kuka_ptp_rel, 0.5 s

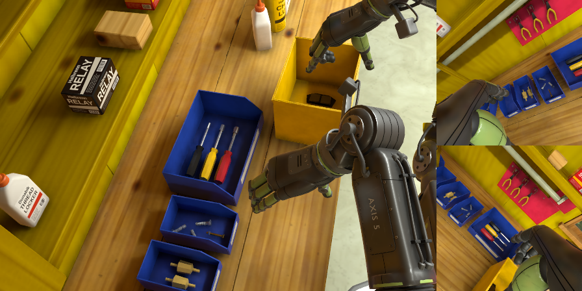R joints 24 125 33 101 -53 98 -152, 260 -337 405, 0 0 -100, 100 0 0, 80, tips 15 -12 123, 17 106 124, 4 61 109, -12 63 114, -26 77 109. L joints 149 6 -88 78 111 -98 74, 355 -58 395, 0 0 -100, -100 0 0, 96, tips 15 12 123, 21 -106 124, 4 -106 125, -13 -107 122, -28 -104 102. Torso joints 331. Camera 349 318 1097, 17 -55 -82, -99 -8 -14

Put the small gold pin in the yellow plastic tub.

R: GRIP(70.6)
R: SET_index({index_x -0.1, index_y -1.7, index_z -0.2})
R: SET_middle({middle_x 0.0, middle_y -2.3, middle_z -13.4})
R: SET_ring({ring_x 0.3, ring_y -1.6, ring_z -22.7})
R: SET_little({little_x 0.6, little_y -11.2, little_z -38.5})
